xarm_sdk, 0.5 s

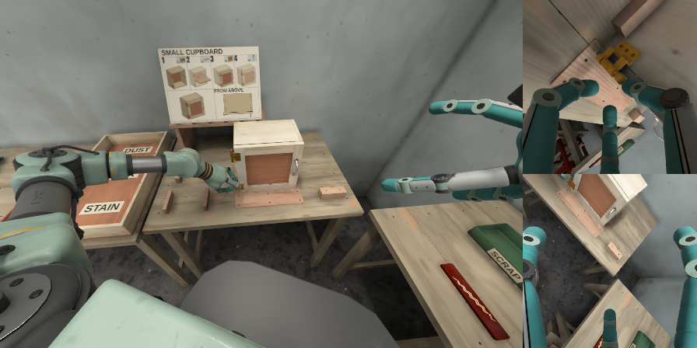R 375 -150 481, 58 46 -67, 70 -70 12, 142, tips 0 -82 147, 71 41 147, -71 41 147. L 543 295 90, 47 -38 -79, 87 38 33, 30, tips 0 24 148, 20 -11 146, -20 -11 146. Base. Head 19 45. Camera 101 26 664, 66 23 -71, 32 -95 0
right.set_servo_cartesian([374.8, -150.5, 481.2, 169.8, -47.0, 52.3])
right.set_gripper_position(850)
right.move_thumb(0.0, -81.8, 146.7)
right.move_index(70.7, 40.8, 146.7)
right.move_middle(-70.7, 40.8, 146.7)
left.set_servo_cartesian([542.6, 294.8, 90.0, 157.6, 30.7, 101.7])
left.set_gripper_position(181)
left.move_thumb(0.0, 24.2, 148.1)
left.move_index(19.6, -11.5, 146.2)
left.move_middle(-19.5, -11.2, 146.5)
base.move(0.0, 0.0, 0.0)
head.move(18.8, 45.3)

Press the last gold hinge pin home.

right.set_servo_cartesian([371.9, -149.1, 482.4, 169.7, -47.0, 52.4])
left.set_servo_cartesian([443.0, 328.7, 153.1, 157.4, 31.1, 101.6])
left.move_thumb(0.0, 23.2, 147.2)
left.move_index(19.7, -11.6, 146.2)
left.move_middle(-19.4, -11.4, 146.4)
base.move(0.1, 0.0, 0.0)
